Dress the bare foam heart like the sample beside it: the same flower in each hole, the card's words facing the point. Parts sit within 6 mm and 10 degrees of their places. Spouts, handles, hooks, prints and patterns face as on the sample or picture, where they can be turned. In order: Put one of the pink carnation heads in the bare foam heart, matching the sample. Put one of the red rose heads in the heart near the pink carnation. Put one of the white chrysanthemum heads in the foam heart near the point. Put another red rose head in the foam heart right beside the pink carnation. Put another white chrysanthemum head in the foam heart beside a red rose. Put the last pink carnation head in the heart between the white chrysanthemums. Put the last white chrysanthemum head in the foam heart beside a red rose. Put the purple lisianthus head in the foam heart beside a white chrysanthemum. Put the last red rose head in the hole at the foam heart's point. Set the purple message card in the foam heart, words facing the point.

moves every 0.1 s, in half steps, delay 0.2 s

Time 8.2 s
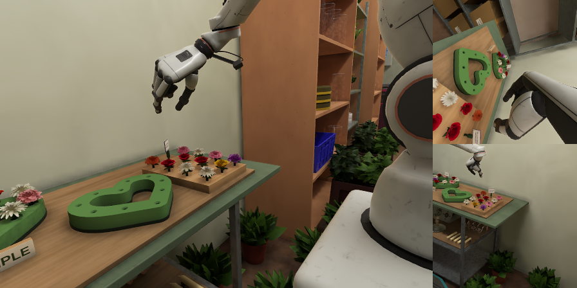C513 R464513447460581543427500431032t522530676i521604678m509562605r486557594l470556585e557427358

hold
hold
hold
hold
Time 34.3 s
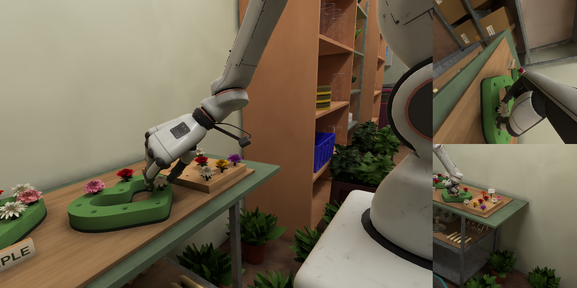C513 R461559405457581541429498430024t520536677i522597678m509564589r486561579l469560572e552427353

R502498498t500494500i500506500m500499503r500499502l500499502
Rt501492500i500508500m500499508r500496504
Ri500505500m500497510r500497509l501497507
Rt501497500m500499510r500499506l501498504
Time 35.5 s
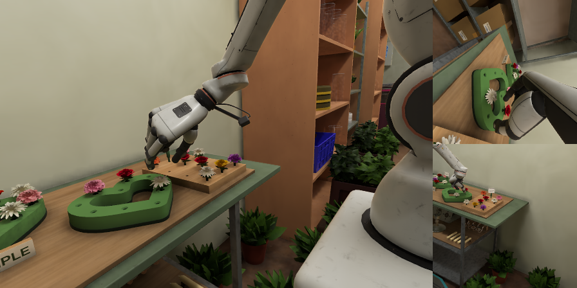C513 R463547420458580542427498432035t521528677i521605678m509561605r486557592l469556584e555426353

R514504600504508500500r500500501
R512504598504510502500
R512504600504510502500
R514504594506508500500
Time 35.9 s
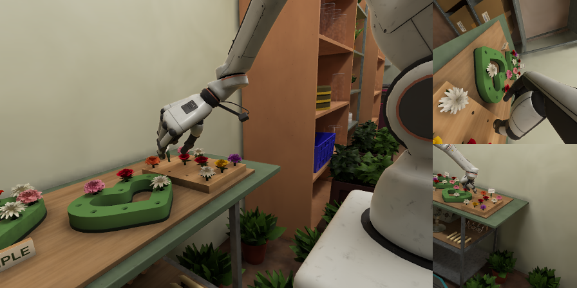C513 R466548443461580546423499437035t521528677i521605678m509561605r486557594l469556584e553432365

R512506588504506500500
R510508570504504500500
R507508552504504500500
R503504526
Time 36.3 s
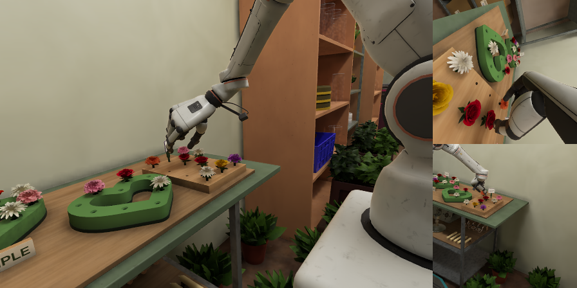C513 R469550463463579549420500440035t521528677i521605678m509561605r486557594l469556584e552439376

hold
R502498498
hold
hold
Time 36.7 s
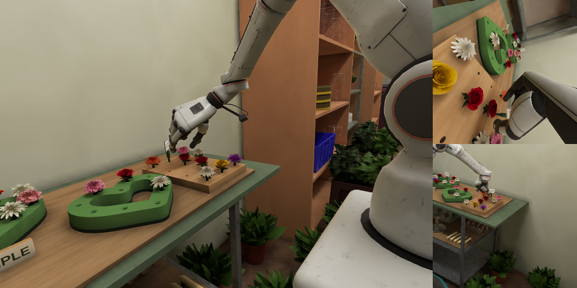C513 R469551466463578550420500440035t521528677i521605678m509561605r486557594l469556584e551440378

R500514498
R498530500
R498538500
R500532500t500503500i500498500
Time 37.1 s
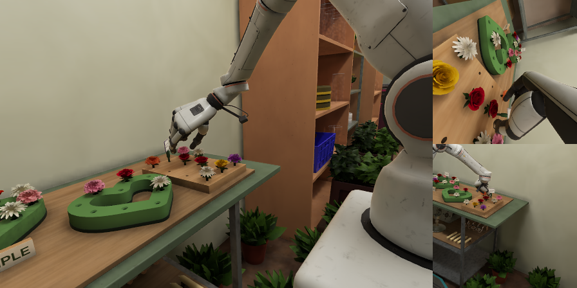C513 R469554466463578550420500440035t521528677i521605678m509561605r486557594l469556584e551442380

R502524496i500499500
R502512498t500506499i500495499m500500498r500500498l501500499
R502504498t499500500i500501500m500501501r499500500l501500500
Rt500504500i500496500m500501500r500500499
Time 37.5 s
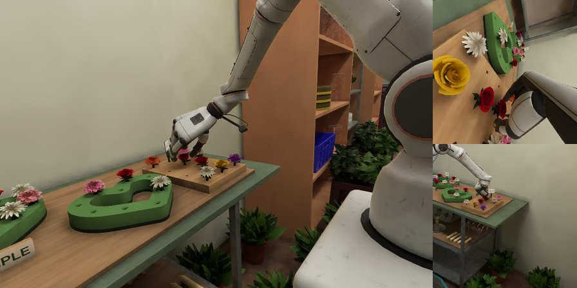C513 R469560466463578550420500441030t521531676i522604678m509561605r486557594l470556584e550444382

Rt501508499i501492499m500500496r500501496l500501497
Rt501512498i501488498r500500496l501500496
Rm500500495r500500496l501501496
R500492498t501511498i501489498m500500496r500500496l501501497
